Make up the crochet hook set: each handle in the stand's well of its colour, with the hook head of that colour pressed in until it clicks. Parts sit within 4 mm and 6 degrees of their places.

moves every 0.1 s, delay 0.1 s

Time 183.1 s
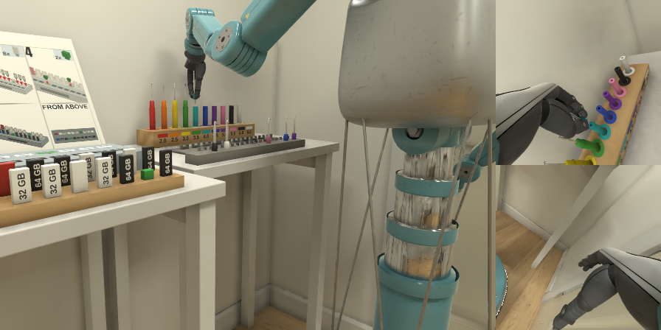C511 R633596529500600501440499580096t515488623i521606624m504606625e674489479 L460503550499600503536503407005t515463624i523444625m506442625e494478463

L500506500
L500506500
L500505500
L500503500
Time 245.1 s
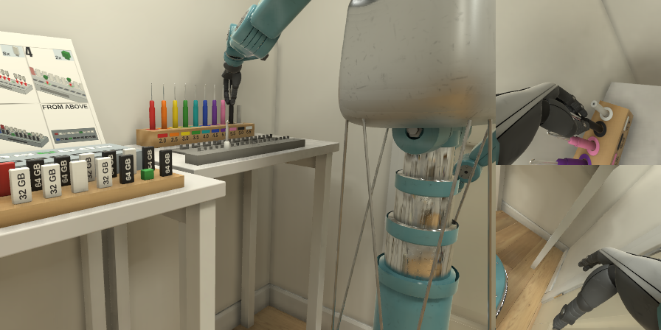C511 R633596529500600501440499580096t515488623i521606624m504606625e674489479 L486508580499600503535503407007t515464625i524443626m506442626e504466484

L499496500
L500496500t501489496i499506498m500505498
hold
Lt501488496i499508497m499506497
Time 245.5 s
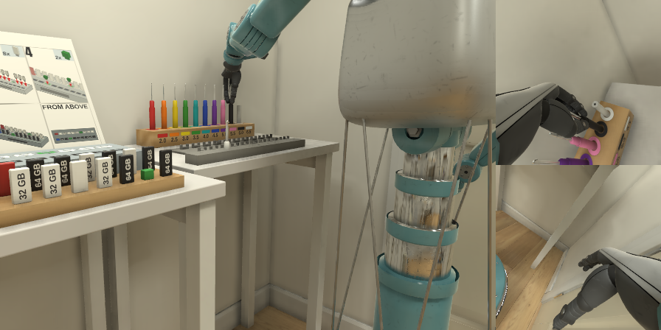C511 R633596529500600501440499580096t515488623i521606624m504606625e674489479 L486507580499600503535503407005t515462624i524443625m507442625e503466484

hold
hold
L500503500t501494498i499503499m500503499
L500506500t501500500i500499500m501500500
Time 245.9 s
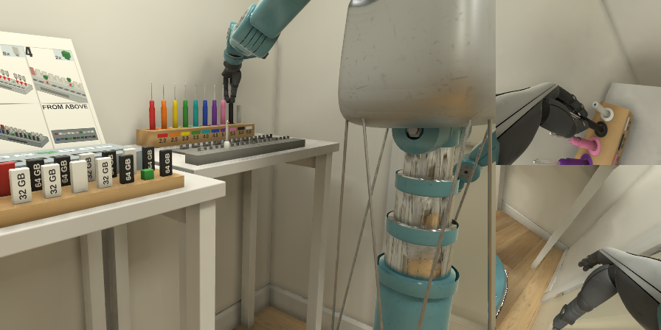C511 R633596529500600501440499580096t515488623i521606624m504606625e674489479 L486507580499600503536503407003t515462624i524445625m506443625e503466484

L500504500t500501500i500498500m501499500
L500498500t500502500i500497500m500498500
L500488500499501500500t500502500i500497500m500498500
L500477500499502500500t500503500i500497500m500497500
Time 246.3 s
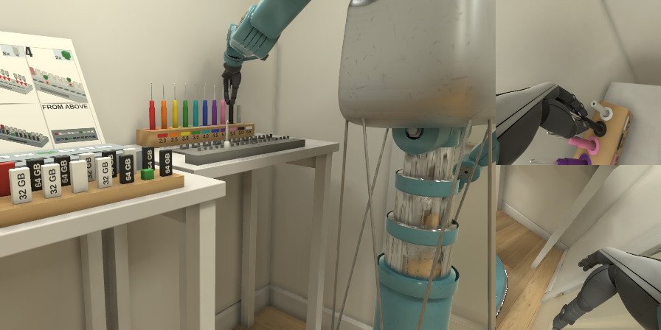C511 R633596529500600501440499580096t515488623i521606624m504606625e674489479 L486508580499600503535503407008t515464624i525442625m506441625e504466484

L502462498500503500500t500506500i499494500m500494500
L504454492500504500500t500506500m500495500
L503464474500504500500
L502484456499503500500e477519466
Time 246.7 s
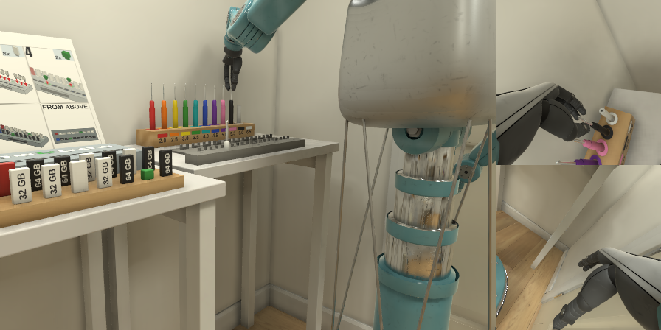C511 R633596529500600501440499580096t515488623i521606624m504606625e674489479 L487493579499600502532503405018t515469624i524436625m506436625e501463484

L500501445499503499500t500501500
L499508442499503499500
L499512442498503499500
L500512442498504499500
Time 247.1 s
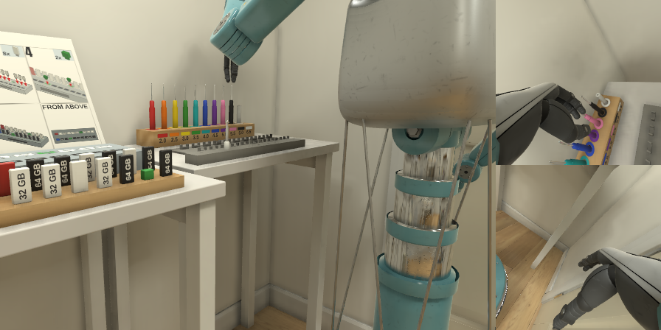C511 R633596529500600501440499580096t515488623i521606624m504606625e674489479 L487490561499600503528503404021t515471624i524435625m506435625e492472468

L499512442499504499500
L499512442499503499500
L499512443498503500500
L499512443498504500500
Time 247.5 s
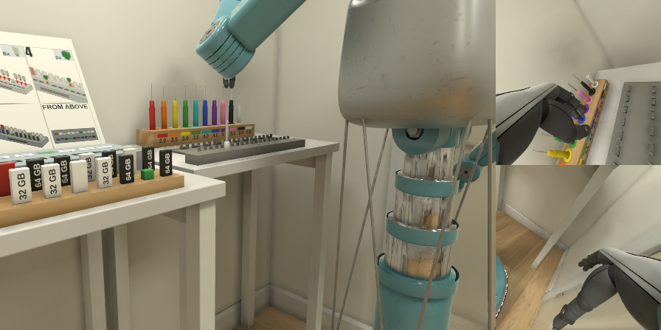C511 R633596529500600501440499580096t515488623i521606624m504606625e674489479 L486494537499600502523502403021t515471624i523435625m506435625e487479445

L499512442499504499500
L499512442499503499500
L499513443499503499500
L500515444499503499500
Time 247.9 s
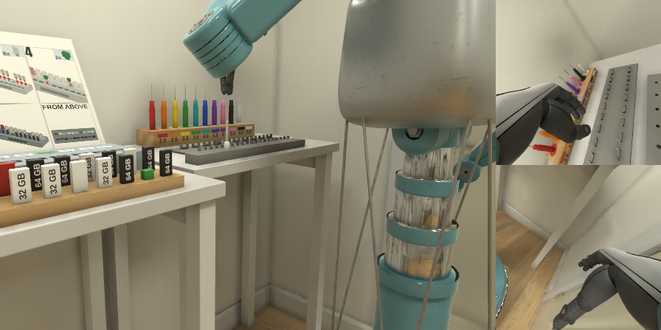C511 R633596529500600501440499580096t515488623i521606624m504606625e674489479 L486499510499600501518501402021t515471624i523435625m506435625e486479419

L500516446499503499500
L500516449499503500500
L501515457499503500500e515474453
L503514465499504500500
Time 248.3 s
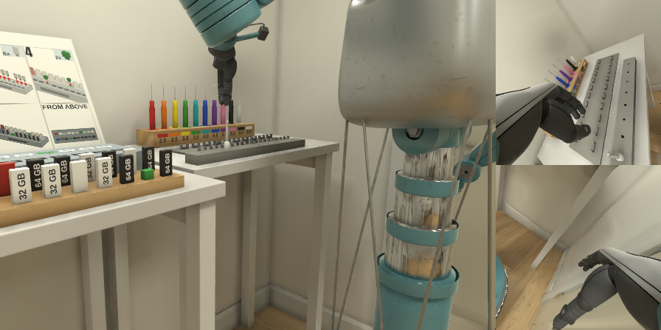C511 R633596529500600501440499580096t515488623i521606624m504606625e674489479 L486505488500600501514501401021t515471624i523435625m506435625e489468392

L504512476499504500500
L505509487499503500500
L503506495
L501503498
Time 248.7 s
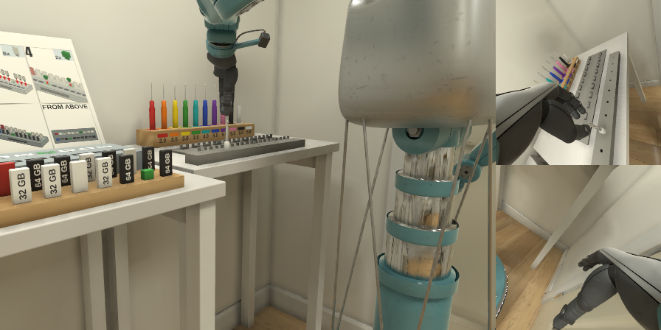C511 R633596529500600501440499580096t515488623i521606624m504606625e674489479 L487510477500600500508500400021t515471624i523435625m506435625e494462382

hold
hold
hold
L500517499499501500500
L500534498
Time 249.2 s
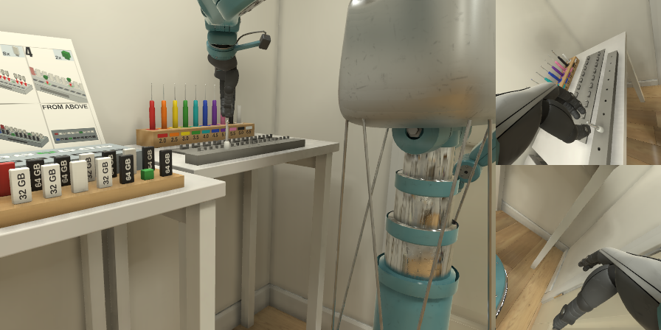C511 R633596529500600501440499580096t515488623i521606624m504606625e674489479 L488511477500600500508500400021t515471624i523435625m506435625e495463381

L500539499500501500500
L500534500
L500524500
L500514500
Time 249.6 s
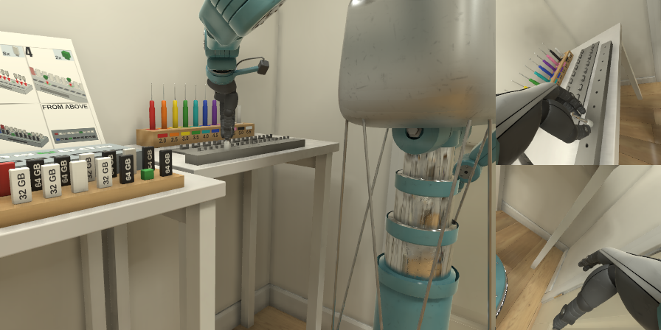C511 R633596529500600501440499580096t515488623i521606624m504606625e674489479 L488525476500600499507499400021t515471624i523435625m506435625e498468382

L500506500
hold
L500500500
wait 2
Lt500496500i500504500m500505500
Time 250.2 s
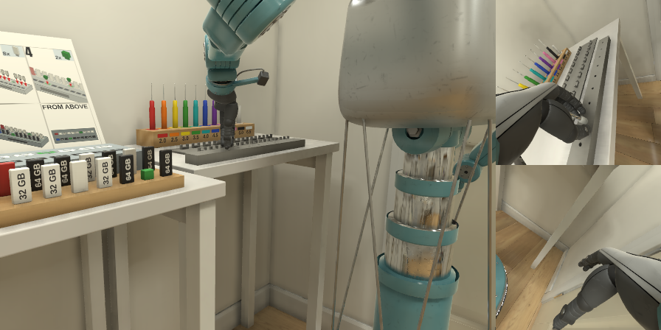C511 R633596529500600501440499580096t515488623i521606624m504606625e674489479 L488529476500600499507499400021t515471624i523435625m506435625e499469383

hold
Lt500496500i500504500
Lt500496500i500504500m500505500
Lt500496500i500504500m500505500
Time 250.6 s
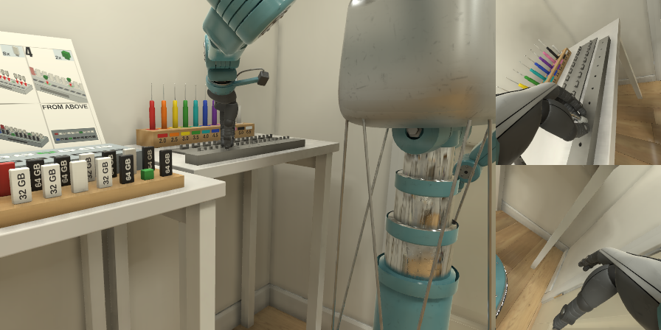C511 R633596529500600501440499580096t515488623i521606624m504606625e674489479 L488529476500600499507499400014t515468624i524439625m506439625e499469383

Li500504500
Lt500500499i500499500m500501500
Lt500496498i500501499m500502498
Lt501491497i499503499m500504498
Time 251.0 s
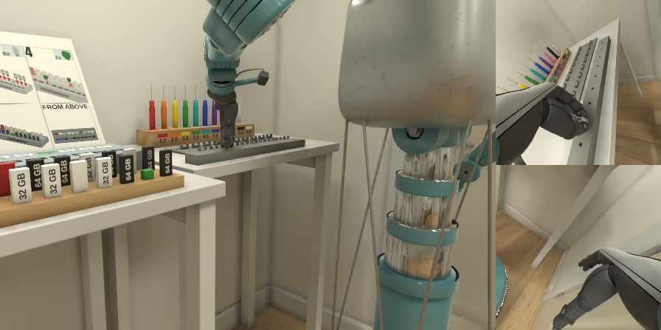C511 R633596529500600501440499580096t515488623i521606624m504606625e674489479 L488529476500600499507499400008t515466624i524442625m506442626e499469383

Lt501489497i499505499m500505498
L500496500i499504499m499505498
L500488500t500493498
L500477504500499500500t500494498
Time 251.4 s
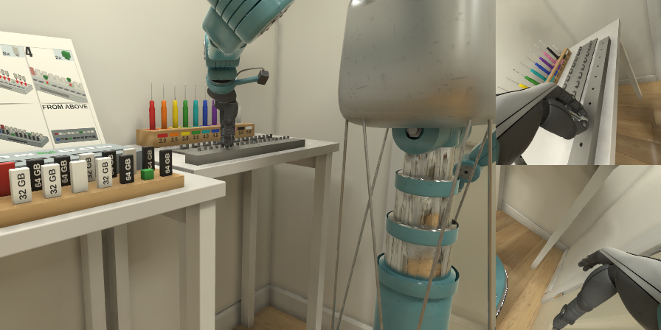C511 R633596529500600501440499580096t515488623i521606624m504606625e674489479 L488528476500600499507499400005t516463623i523442625m506443625e499469383

L499467510500498500500
L499463523501497500500
L499466537500496500500
L501474548500496499500
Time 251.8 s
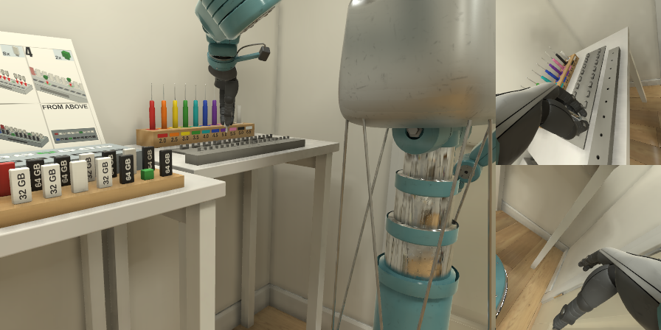C511 R633596529500600501440499580096t515488623i521606624m504606625e674489479 L487515483500600500510500401005t516463623i523443625m506443625e495467385

L504482554501496500500e490533560
L508487556501496500500
L510490557501497500500t499493498i500504498
L511491557501497500500
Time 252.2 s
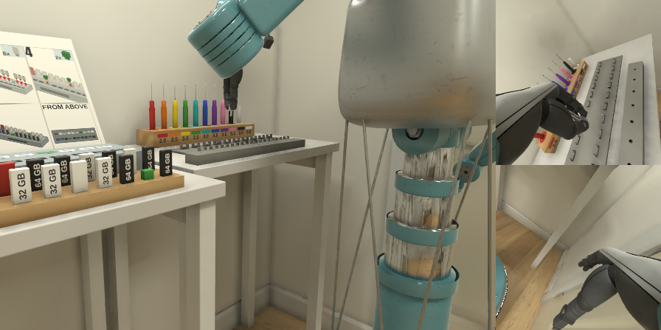C511 R633596529500600501440499580096t515488623i521606624m504606625e674489479 L490507505500600500516500401005t516463623i523443625m506443625e490480409

L511492557501496501500t500491498i499505499m500505498
L511492557501496501500t500490497i499505499m500506498
L511493556501497500500t500489496m500506497
L511493556501497500500t500489496i499506498m500508497
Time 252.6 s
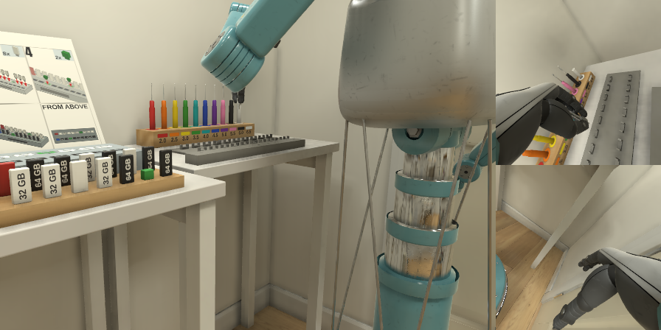C511 R633596529500600501440499580096t515488623i521606624m504606625e674489479 L494504529500600500521500402004t515463624i524444625m506443625e492485436

L511493556501496500500
L511493557501496501500
L511494557501496501500e512482549
L510494556502496500500e510475547
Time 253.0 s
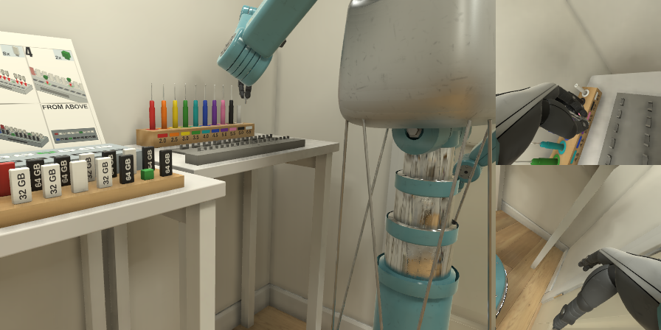C511 R633596529500600501440499580096t515488623i521606624m504606625e674489479 L499501553500600500526500403004t515462623i524444625m506444625e497482460

L507493556502496500500e513473546
L500493555502496500500
L489494553501496500500
L480497544501497500500e510461534
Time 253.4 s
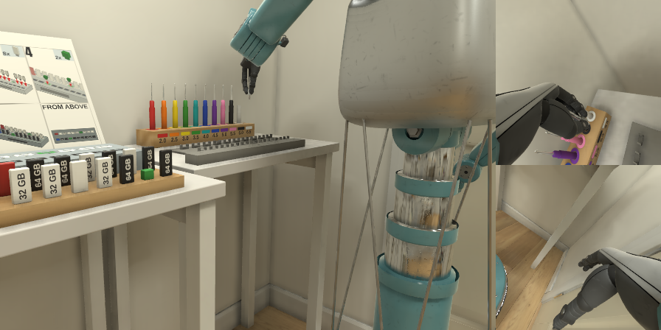C511 R633596529500600501440499580096t515488623i521606624m504606625e674489479 L501498576499600501531501405004t515462623i524444625m506444625e503471480

L477502530502497500500e503466523
L481507516502497500500e501479512
L490511507502498500500e500492504
L496512502e498500499
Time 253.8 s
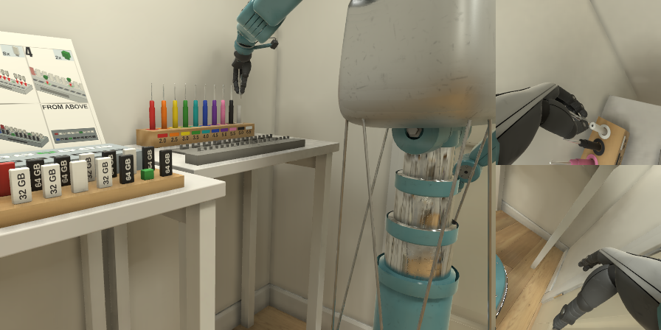C511 R633596529500600501440499580096t515488623i521606624m504606625e674489479 L493499587499600501535502406004t515462623i524444625m506444625e506456491

L498510499t499493498i499504498m500505497e497502498
L499506499e497501498
L500503500e498499499
L500501500e498498500
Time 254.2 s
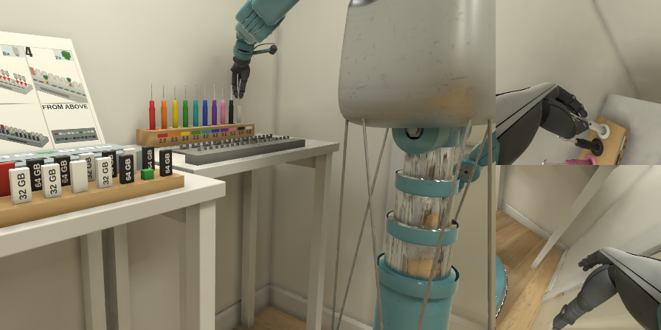C511 R633596529500600501440499580096t515488623i521606624m504606625e674489479 L493503588499600502535502407004t515463624i524444624m506444625e506456491

Le499499500
hold
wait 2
L499501500
L499502500
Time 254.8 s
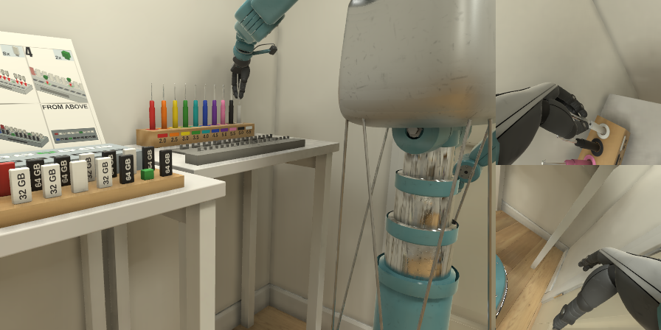C511 R633596529500600501440499580096t515488623i521606624m504606625e674489479 L493503588499600502536503407005t515463624i524444624m506443625e505456491

L499504500
L500506500
L500506500e498498501
L500505500e496496501
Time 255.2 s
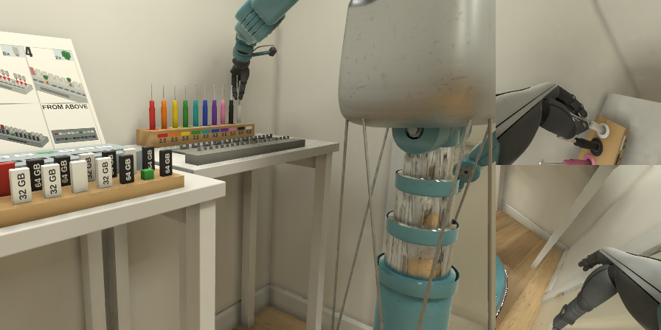C511 R633596529500600501440499580096t515488623i521606624m504606625e674489479 L493504588499600502536503407005t515463624i524444624m506443625e505456491

Le497498500
hold
hold
L500504500t500496499i500502500m500503499
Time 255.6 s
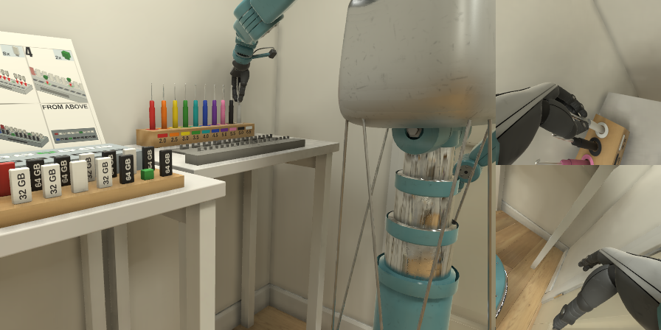C511 R633596529500600501440499580096t515488623i521606624m504606625e674489479 L493506588499600503535503407005t515463624i524444624m506443625e505455491

L500507500t499500500i500501500m500501500
L500506500t500501500i500499500m500499500
L500501500t500502500i500498500m500498500
L500494500i500497500
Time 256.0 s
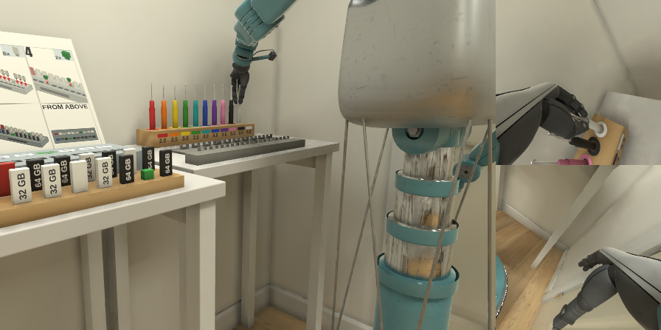C511 R633596529500600501440499580096t515488623i521606624m504606625e674489479 L492507588499600503536503407006t514465624i524444625m506443626e505456491

L500488500m500498500
L500490500
Lt500501500m500498500
Li500499500
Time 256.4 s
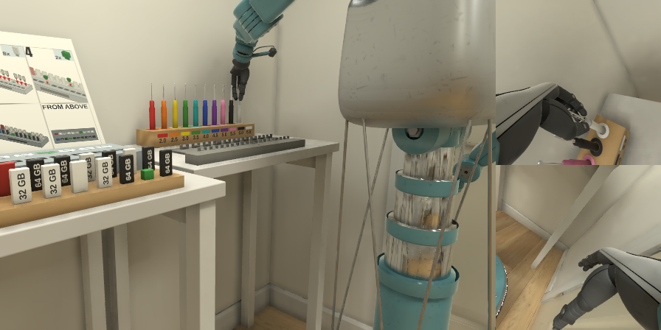C511 R633596529500600501440499580096t515488623i521606624m504606625e674489479 L493504588499600503535503407010t515466624i524441625m506441625e504455491

hold
Li500498501
Lt501496501i500503501m500505500
L500501500
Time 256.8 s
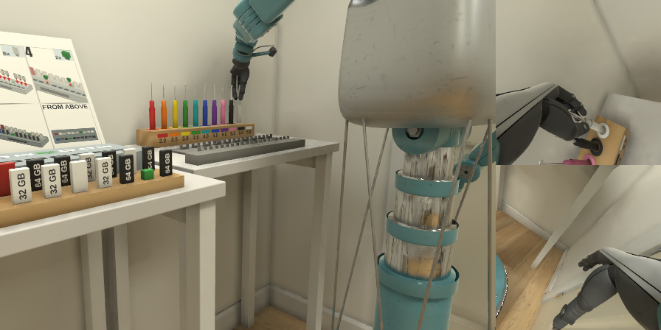C511 R633596529500600501440499580096t515488623i521606624m504606625e674489479 L493504588499600503535503407012t514467624i524439625m506439626e504455491

L500502500t501495500i500506500m500506500
Lt500494500i500507500m500506500
L501505499t500494500i500507500m500506500
L501512498t500494498i499503498m500503498
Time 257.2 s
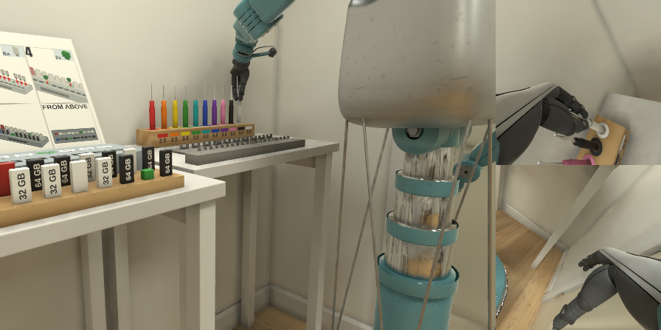C511 R633596529500600501440499580096t515488623i521606624m504606625e674489479 L493505588499600503535503407000t515461625i524446626m506446626e504455491

L500516497t500493497i498503498
L500517497
L499510498
L498501499
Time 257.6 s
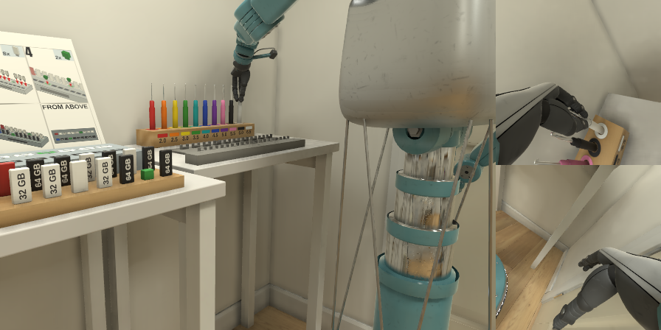C511 R633596528500600501440499580096t515488623i521606624m504606625e674489479 L493506588499600504535504406000t515461624i524445626m506446625e505456491

L498497500
hold
L500498500t501494498
hold
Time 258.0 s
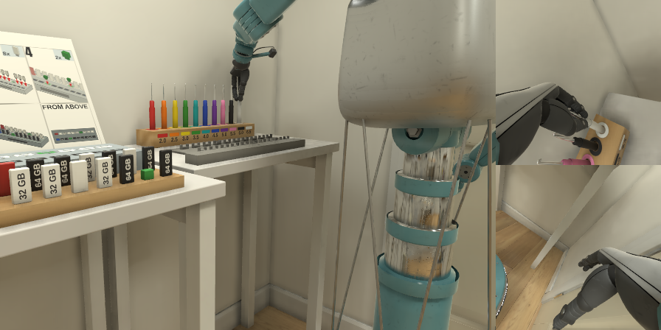C511 R633596529500600501440499580096t515488623i521606624m504606625e674489479 L493505587499600503535503407000t515460624i524445626m506446625e504456491

hold
hold
hold
Lt501496499i499503499
L500501500t500498500i500501500m500501500
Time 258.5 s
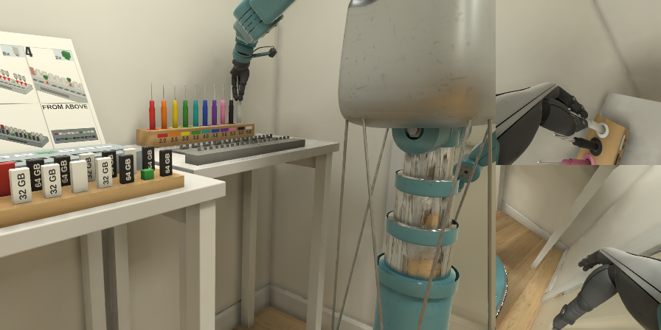C511 R633596529500600501440499580096t515488623i521606624m504606625e674489479 L493505587499600503535503407000t515460624i524445626m506446625e504455491

L500502500t500501500i500499500m500499500
L500503500t500501500i500499500m500498500
L500505500t500502500i500498500m500497500
L500508500t500503500i500497500m500496500
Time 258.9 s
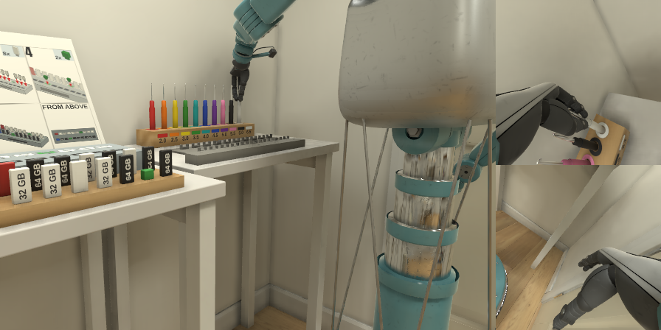C511 R633596529500600501440499580096t515488623i521606624m504606625e674489479 L493505588499600503535503407001t515461624i524444626m506446625e505456491

L500508499t500506500i500493500m500494501
Lt501506500i500494499m500493501
L500502500t501505500
Lt500502500i500500499m500498500
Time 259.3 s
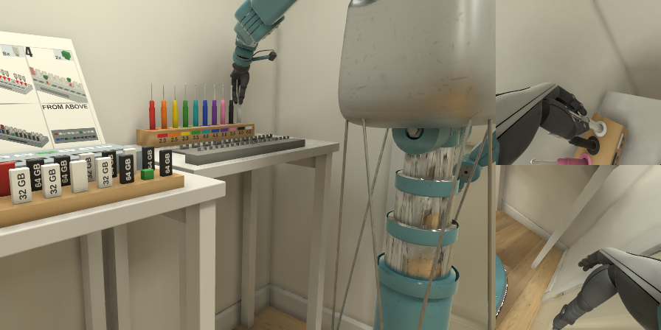C511 R633596529500600501440499580096t515488623i521606624m504606625e674489479 L493508587499600502535502407012t515466624i524438626m506440625e505456491

Li500501500m500501500
Lt500494500i500504500m500506500
L500501500i500504500
Li500505500m500505500
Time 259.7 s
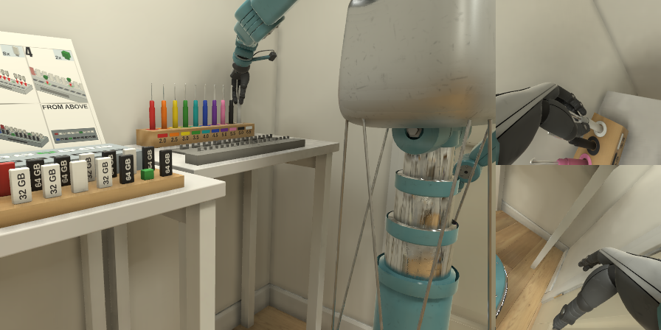C511 R633596529500600501440499580096t515488623i521606624m504606625e674489479 L493508587499600503535503407011t515466625i524439625m506441626e505456491

L500501500t500499499i500501500m500502499
L500500500t500495498i499502499m500503498
L500497500t501491497i499503499m500504498
L500496500t501490497i499504499m500504498
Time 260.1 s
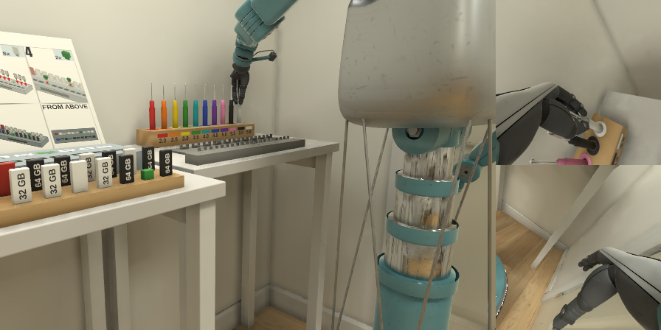C511 R633596529500600501440499580096t515488623i521606624m504606625e674489479 L493508587499600502535503407006t515464624i524442625m506443625e505456491

Lt501490497i499504499m500504498
L500499500i499505498m500505498
hold
hold
L500502500t500491497
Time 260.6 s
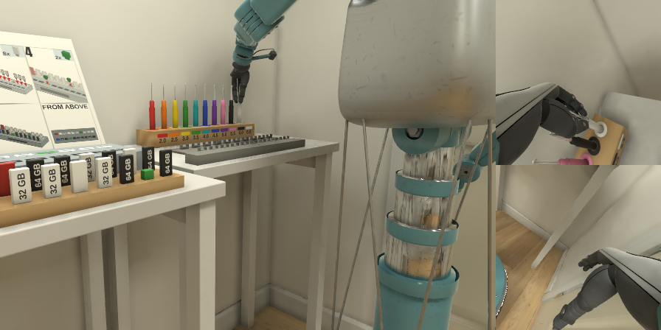C511 R633596529500600501440499580096t515488623i521606624m504606625e674489479 L493507587499600503535503407005t516462624i524442625m507443625e505456491

L500505500t500496499i500502499m500502499
L500504500t500501500i500499500m500499500
L500499500
L500489500t500502500i500498500m500498500
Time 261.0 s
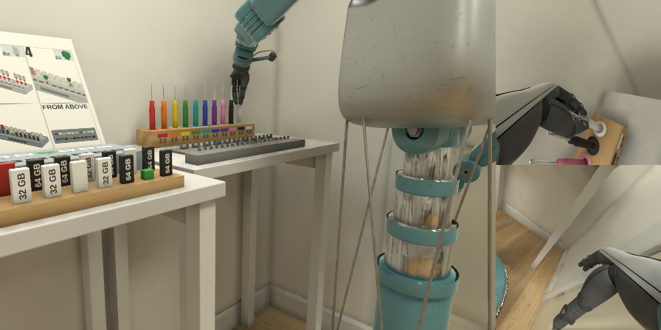C511 R633596529500600501440499580096t515488623i521606624m504606625e674489479 L493508587499600503536503407005t516463624i524442625m507443625e505457491

L500477500t500502500i500498500m500498500
L501462499t500504500i500496500m500496500
L503455495t500510500i500490500m500490500
L506459481t500515500i500486500m500485500e477495486
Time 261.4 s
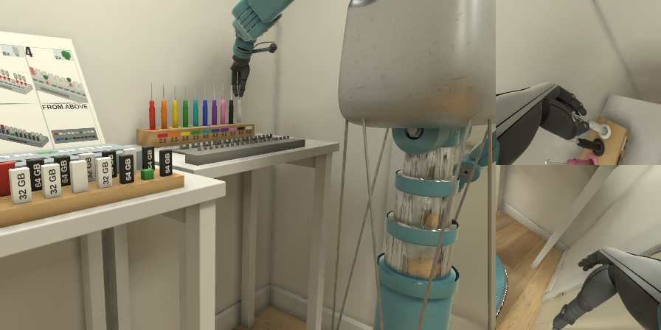C511 R633596529500600501440499580096t515488623i521606624m504606625e674489479 L493499587499600503536503407011t515466624i524439625m507440625e503454490

L508471466t500517500i500484500m500483500
L508486454i500490500
L507496448
L507501446
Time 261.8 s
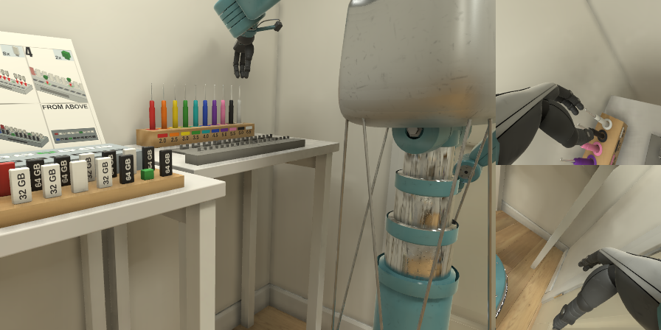C511 R633596529500600501440499580096t515488623i521606624m504606625e674489479 L495486578499600503536504407042t515481624i524424625m507424625e492456481

L507501447
L506501454t500501500
L505501464
L504501476
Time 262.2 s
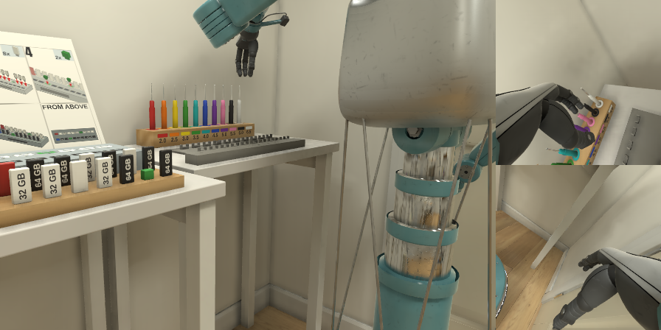C511 R633596529500600501440499580096t515488623i521606624m504606625e674489479 L498485554499600504536504407049t515485624i524421625m507421625e483463465

L502501485
L501501493
hold
hold
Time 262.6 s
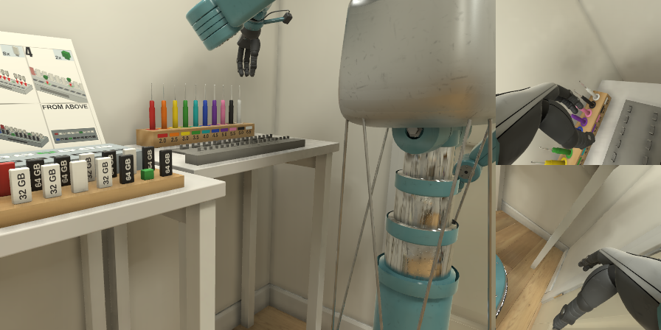C511 R633596529500600501440499580096t515488623i521606624m504606625e674489479 L499486547499600503536503407050t515486624i524421625m507421625e481465459

hold
hold
hold
hold
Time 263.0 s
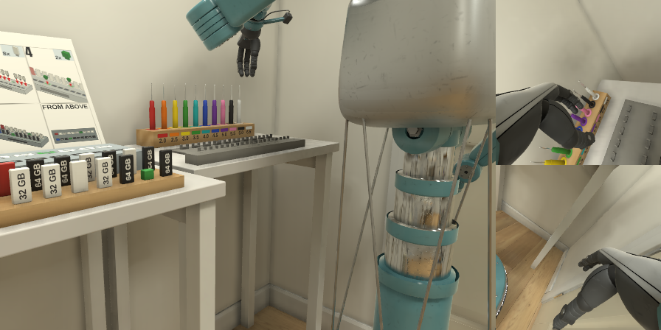C511 R633596529500600501440499580096t515488623i521606624m504606625e674489479 L499486547499600503536503407050t515486624i524421625m507421625e481465460

hold
hold
hold
hold
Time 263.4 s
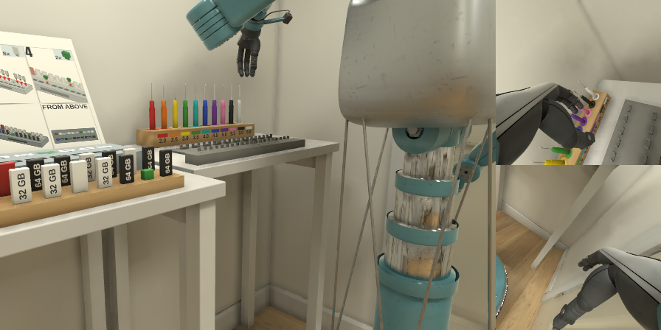C511 R633596529500600501440499580096t515488623i521606624m504606625e674489479 L499486547499600503536503407050t515486624i524421625m507421625e481465460

done
